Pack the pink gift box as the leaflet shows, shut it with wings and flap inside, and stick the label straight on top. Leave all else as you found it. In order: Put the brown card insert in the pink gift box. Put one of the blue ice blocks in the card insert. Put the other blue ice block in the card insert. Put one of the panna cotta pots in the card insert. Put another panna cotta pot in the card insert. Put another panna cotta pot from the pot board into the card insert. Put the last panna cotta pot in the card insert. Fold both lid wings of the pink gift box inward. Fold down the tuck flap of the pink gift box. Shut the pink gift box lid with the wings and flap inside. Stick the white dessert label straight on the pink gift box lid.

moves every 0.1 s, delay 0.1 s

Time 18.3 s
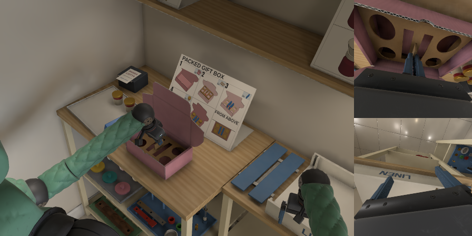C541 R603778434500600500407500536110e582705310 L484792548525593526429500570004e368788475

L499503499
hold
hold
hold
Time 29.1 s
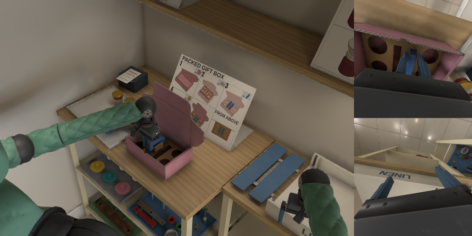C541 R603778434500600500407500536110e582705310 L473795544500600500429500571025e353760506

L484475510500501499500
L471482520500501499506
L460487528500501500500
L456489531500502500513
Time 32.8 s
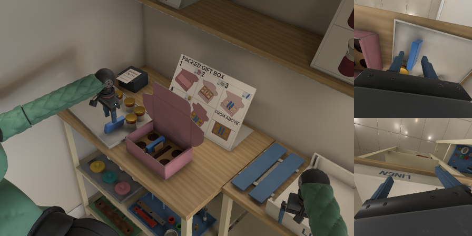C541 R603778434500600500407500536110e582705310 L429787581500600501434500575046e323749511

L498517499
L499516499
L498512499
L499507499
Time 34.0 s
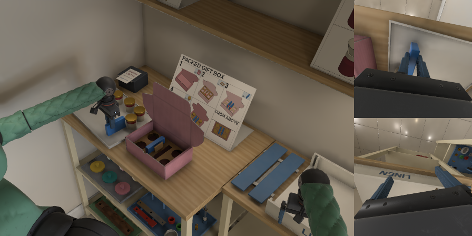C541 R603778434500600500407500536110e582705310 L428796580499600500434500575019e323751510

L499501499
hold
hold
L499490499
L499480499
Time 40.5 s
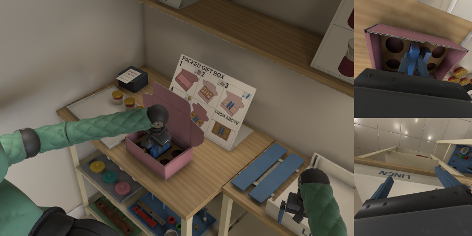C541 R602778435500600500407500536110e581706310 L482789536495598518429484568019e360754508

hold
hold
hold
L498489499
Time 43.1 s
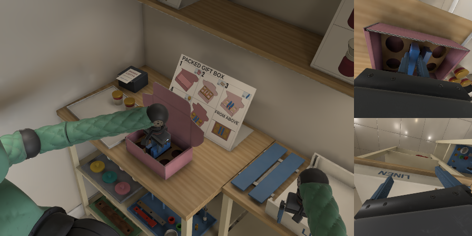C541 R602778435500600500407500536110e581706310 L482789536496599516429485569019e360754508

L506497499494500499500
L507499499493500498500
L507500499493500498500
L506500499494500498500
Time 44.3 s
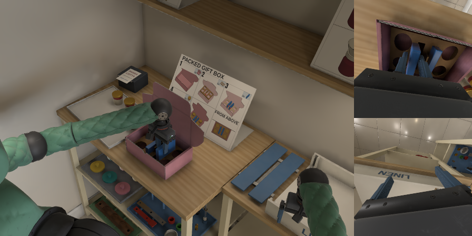C541 R602778435500600500407500536110e581706310 L488791536500600499428500570028e366756506

L492499493501501500500
L493499494
L495499496
hold
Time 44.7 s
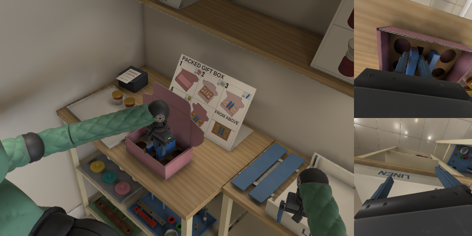C541 R602778435500600500407500536110e581706310 L485791534500600500429500570028e363757505

hold
L499499499500500500472
hold
hold
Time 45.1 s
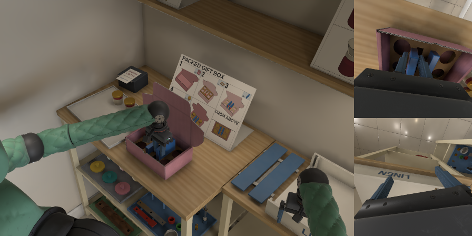C541 R602778435500600500407500536110e581706310 L485791533500600500429500570028e363757505

hold
hold
hold
L498492500501500500500
L497488500502500500500
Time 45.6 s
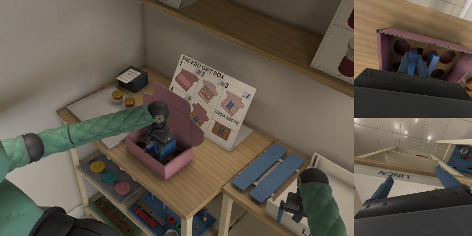C541 R602778435500600500407500536110e581706310 L485791533500600500429499570019e363757505

L496489501504500501500
L495495502505500502500
L495497503506499502500
L495498503506499501500
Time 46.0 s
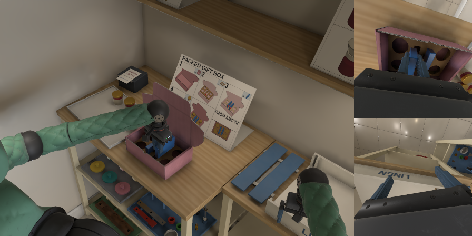C541 R602778435500600500407500536110e581706310 L483788534497600506429494570019e362756506

L495498502506500501500
L495498502506500502500
L495499502505500502500
L495501501504500501500
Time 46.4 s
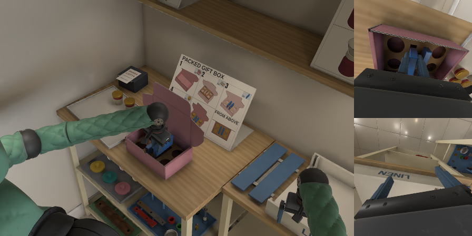C541 R602778435500600500407500536110e581706310 L482788536495599514429487569019e361755507

hold
L498499499501500500500
hold
hold
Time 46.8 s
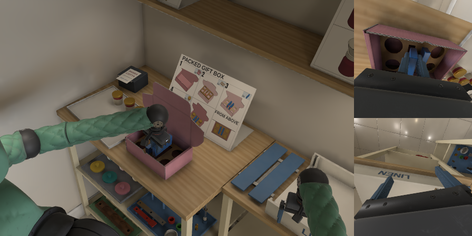C541 R602778435500600500407500536110e581706310 L481789536494598518429483568019e360754508

hold
L499499500
L500501499
L500503499
L500503499
L499502498
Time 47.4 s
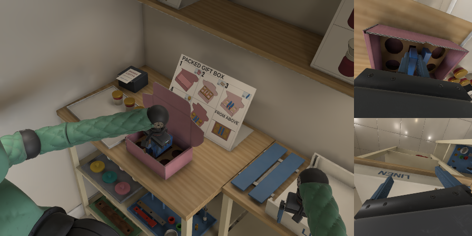C541 R602778435500600500407500536110e581706310 L481790536494598518429483568019e360755507

L499500497
L499499496
L498500496
L497502498499500499500
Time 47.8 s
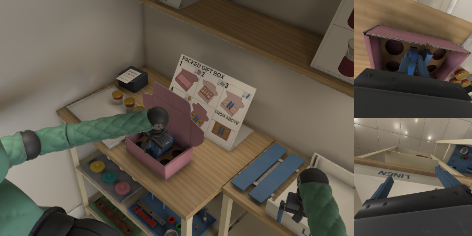C541 R602778435500600500407500536110e581706310 L482791535494598518429483568019e360756507

L497502500497500498500
L498502501495500498500
L498502502494501498500
L498503502494501498500
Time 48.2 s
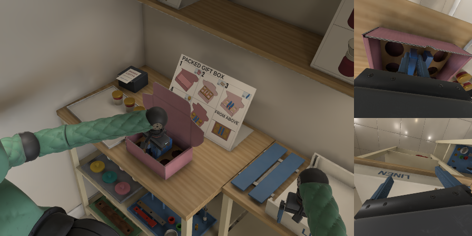C541 R602778435500600500407500536110e581706310 L481793535496599513429488569019e359757506

L498503502494500498500
L499502502495500498500
L499502501496500498500
L498503501496500499500e506498500
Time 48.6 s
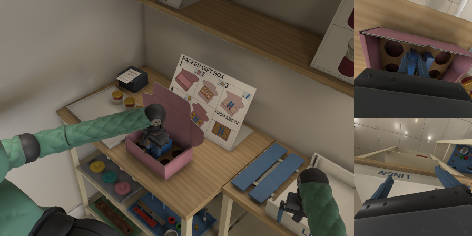C541 R602778435500600500407500536110e581706310 L481795536498600504429496570019e359758505

L498502501
L498501501
L498503499
L498502500
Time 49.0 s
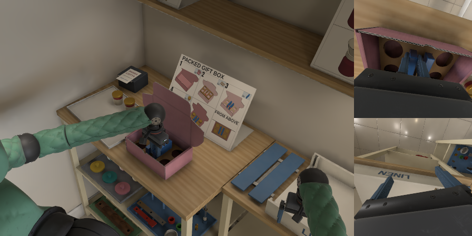C541 R602778435500600500407500536110e581706310 L481797537499600501429499570019e359758505

L499501500
L499501499
L499500499
hold
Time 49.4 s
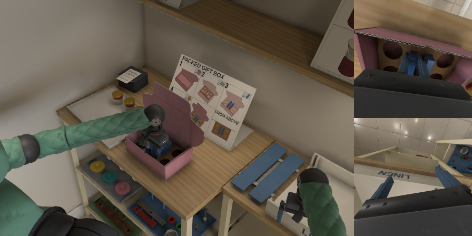C541 R602778435500600500407500536110e581706310 L481798537499600501429499570019e359759505

hold
hold
hold
hold
L499498499
hold
hold
L499498499
hold
hold
L499498499
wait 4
L499498499
hold
hold
hold
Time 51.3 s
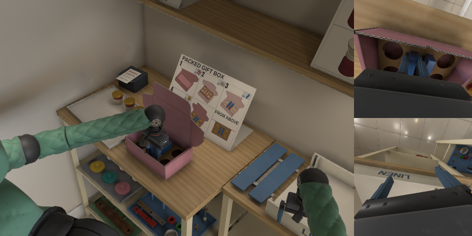C541 R602778435500600500407500536110e581706310 L481798536499600501429499570019e359759505

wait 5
L499498499500500500510
L499498499500500500506
hold
hold
L499493500
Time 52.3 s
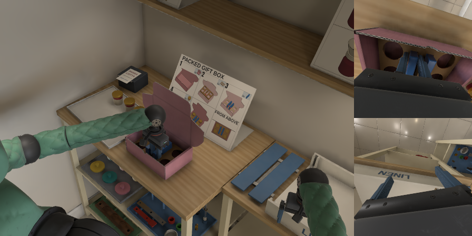C541 R602778435500600500407500536110e581706310 L481798536499600501429499570025e359759505

L499482500
L497475501500499499500
L494473504
L486477514499497500503
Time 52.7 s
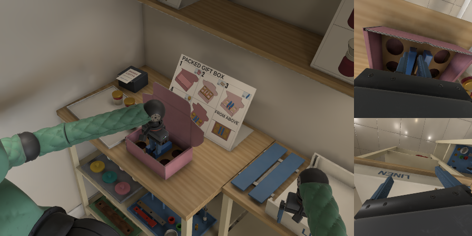C541 R602778435500600500407500536110e581706310 L480791537500600501428499570025e359757506

L476481528499494500500
L470485539500491499509
L469487543500491499500
L469488545499491500510
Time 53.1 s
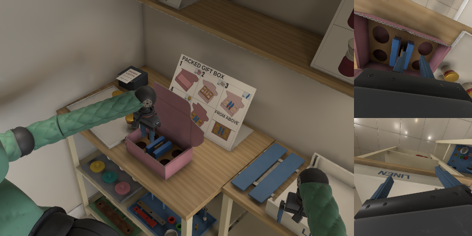C541 R602778435500600500407500536110e581706310 L471784550500600500422500563034e353753509

L473488545499491500500e496483510
L473487548500490500511
L473487547500491500500
L473489546500491499511
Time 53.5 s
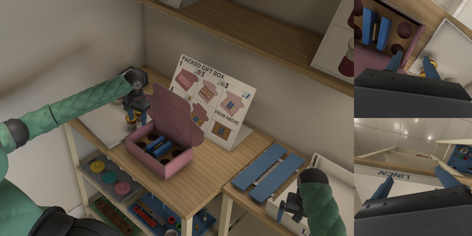C541 R602778435500600500407500536110e581706310 L459779571500600499414501551055e348747513

L473488548500491499500
L477489546500491499507
L485491543500491499500
L499493540501491500504
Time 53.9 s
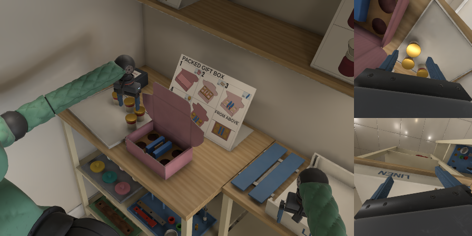C541 R602778435500600500407500536110e581706310 L449775591502600498408503539073e347741516

L516498533502491501500
L524505523502492501500
L522513514502494501500
L514517506502497501500
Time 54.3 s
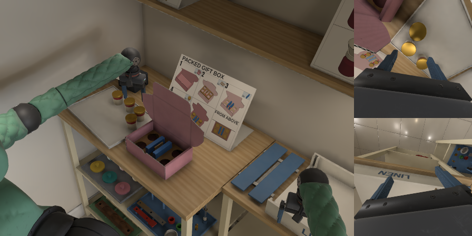C541 R602778435500600500407500536110e581706310 L456776605501600499404501527077e360733518

L505515501
L500511499
L498509498
L499507498500500500500
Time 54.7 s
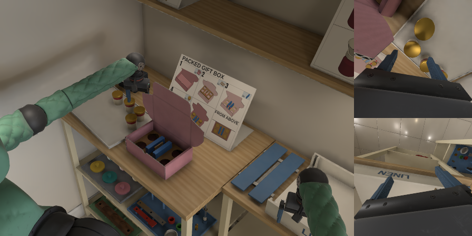C541 R602778435500600500407500535110e582705310 L458783606500600500403500525077e366734517

hold
hold
hold
hold
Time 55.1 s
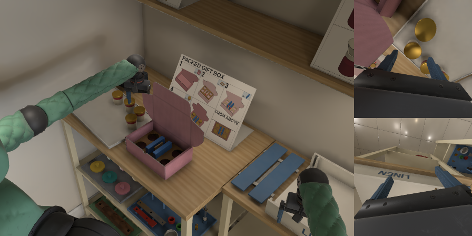C541 R602778435500600500407500536110e581705310 L459784606500600500403500525077e367734517

hold
hold
L498498499e511491501
L498498499e511492501
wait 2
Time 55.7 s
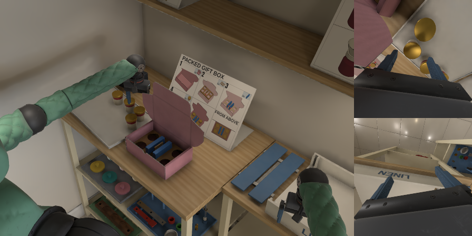C541 R602778435500600500407500536110e581705310 L458784606500600500403500525077e366733517

hold
L499506499
L499513499
L499516499
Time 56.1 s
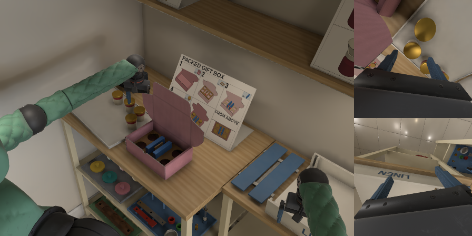C541 R602778435500600500407500536110e582705310 L458785606500600500403500525077e366734517

L499514499
L499513498
L498510498
L498505499
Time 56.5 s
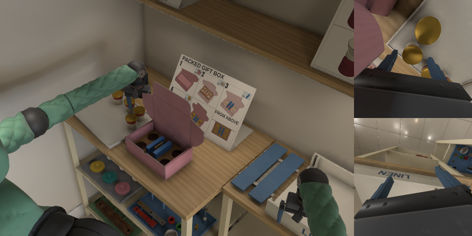C541 R602778435500600500407500536110e581706310 L459793606500600500403500525077e367736516

hold
hold
L499498499500500500460
L499498499500500500460
L499498499500500499460
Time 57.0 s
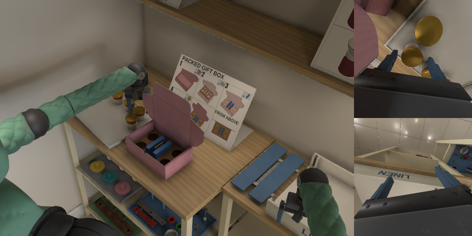C541 R602778435500600500407500536110e582705310 L458794606500600500403500525077e368737516

L499498499500500499460
L499498499500500500490
L499498499500500500490
L499498499500500500490
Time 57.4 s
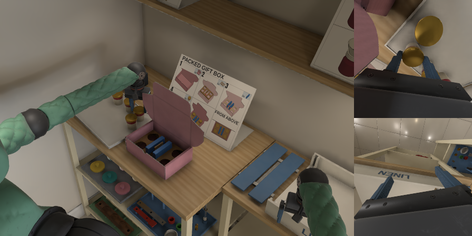C541 R602778435500600500407500536110e581706310 L458794606500600500403500525054e368737516

hold
hold
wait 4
L499498498
hold
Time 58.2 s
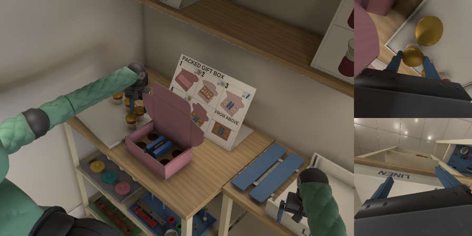C541 R602778435500600500407500536110e582705310 L459794606500600499403500525054e368737516

hold
L499498499
hold
L499496499
L499487499
L499476499
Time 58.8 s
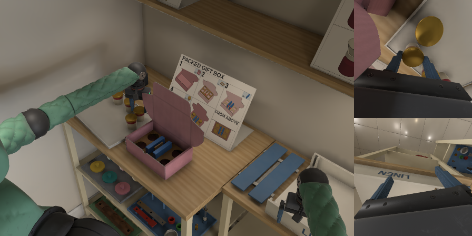C541 R602778435500600500407500536110e582705310 L459794606500600499403500525054e368737516

L501468500500497499500
L500463499500494499500
L491464492500492500500
L482468483500492500500e482499504
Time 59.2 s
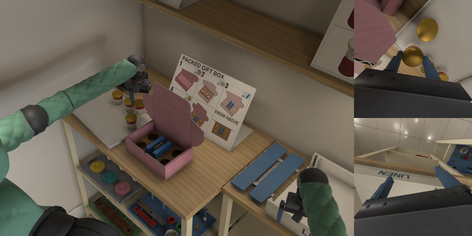C541 R602778435500600500407500536110e582705310 L459782606501600500402501521054e367733517

L476474471500494500500
L476478461500496500500
L487485454499496500500
L499490450499496500500
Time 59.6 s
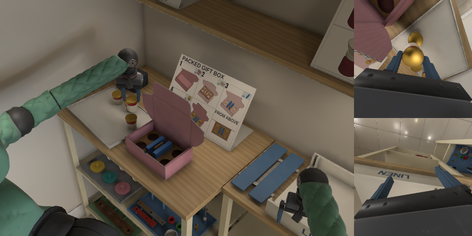C541 R602778435500600500407500536110e582705310 L451771594500600501401500512054e351738518

L510494449499497500500e495508496
L516497449499497500500e493492503
L519499450499497500500e498489505
L519502452499497500500e504492504
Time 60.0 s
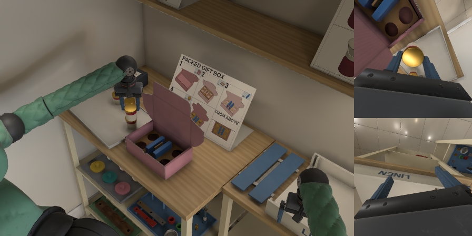C541 R602778435500600500407500536110e581706310 L454768573500600501400500507054e344742516

L518508459499496499500e508496502
L514514469500496499500e510503498
R499498497 L508525480e510512494
L505532488499499500500e510515493
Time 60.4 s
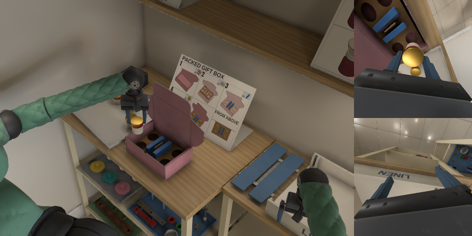C541 R602778435500600500407500536110e581706310 L462772557501600501400501501054e342740517

L501528495
L500520498
L499513499
L498508499
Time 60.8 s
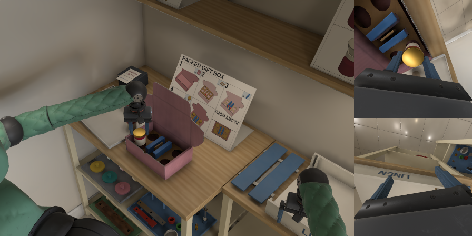C541 R602778435500600500407500536110e581706310 L463784554500600500400500500054e343746514

L498503499
hold
hold
hold
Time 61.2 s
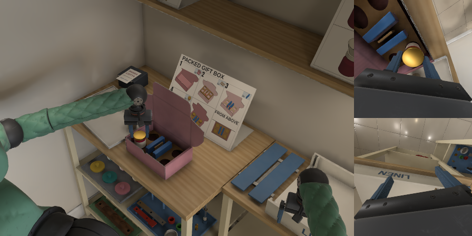C541 R602778435500600500407500536110e581706310 L463787553500600500400500500054e343747514

L499499500
L498501500
L498503500
L498503500
L499503499
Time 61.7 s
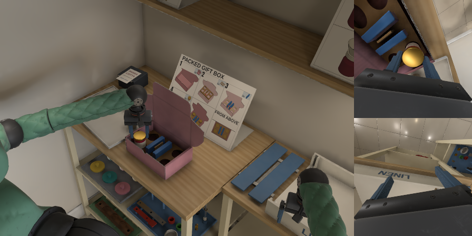C541 R602778435500600500407500536110e581706310 L463788554500600500400500500054e343747513

L499503499
L499503499
L499503499
L499503499
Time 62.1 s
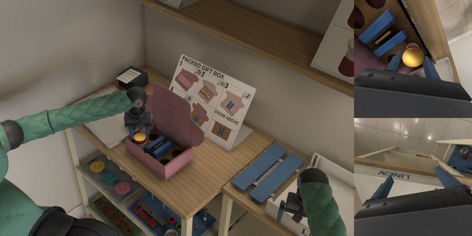C541 R602778435500600500407500536110e581706310 L463790554500600500400500500054e343748513

L498503500
L498503500
L498503499
L499503499
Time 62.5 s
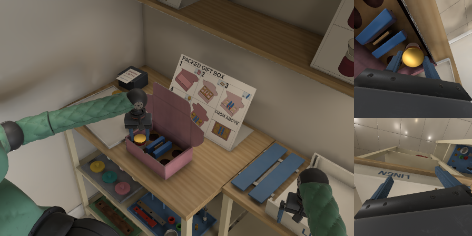C541 R602778435500600500407500536110e581706310 L463792554500600500400500500054e343749512

L499503500
L499503500
L499502499
L499501499
